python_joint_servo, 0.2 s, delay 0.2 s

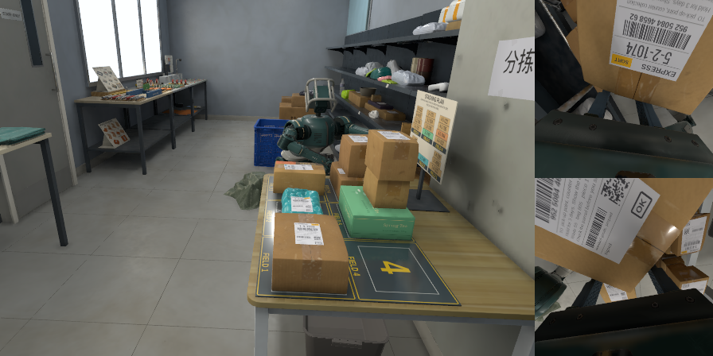R joints 94 43 -117 104 87 -69 -2, 431 -207 470, -3 -5 -100, 89 -45 -1, 76. L joints 92 7 -114 94 82 -72 20, 429 1 471, 14 11 -98, -92 -35 -17, 44. Torso joints 19. Base. Camera 2036 -1526 1307, -82 46 -34, 48 88 3
right.servo_j([1.645, 0.752, -2.045, 1.824, 1.521, -1.202, -0.034])
right.gripper.move(0.076)
left.servo_j([1.606, 0.125, -1.991, 1.635, 1.424, -1.262, 0.352])
left.gripper.move(0.044)
torso.move(0.019)
base.move(0.000, 0.000, 0.000)

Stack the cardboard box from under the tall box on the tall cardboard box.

right.servo_j([1.649, 0.739, -2.038, 1.840, 1.521, -1.193, -0.043])
right.gripper.move(0.071)
left.servo_j([1.609, 0.107, -1.979, 1.627, 1.423, -1.255, 0.357])
base.move(-0.012, 0.000, -0.204)
